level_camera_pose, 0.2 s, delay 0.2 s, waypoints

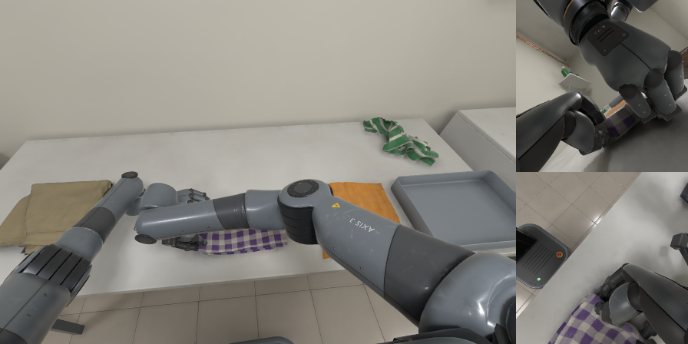R -171 657 290, 71 70 6, -70 71 -5, 1, tips 18 42 121, 25 59 124, 6 60 124, -13 54 121. L -178 657 400, 71 70 6, -70 71 -6, 1, tips 18 -42 122, 25 -59 124, 6 -59 125, -13 -53 121. Base. Head -7 49. Camera 1488, 0 75 66, 100 0 0
R457664323571570506430571495001t500500500i500500500m500500500r500500500 L456664350571570506430571494001t500500500i500500500m500500500r500500500 B500500500 E500500

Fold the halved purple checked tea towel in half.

R455666322574567506433574495000t502520491i499485494m500491496r500500499 L454665349571570506430571493000t503479490i499516494m500510496r500499500 E499500
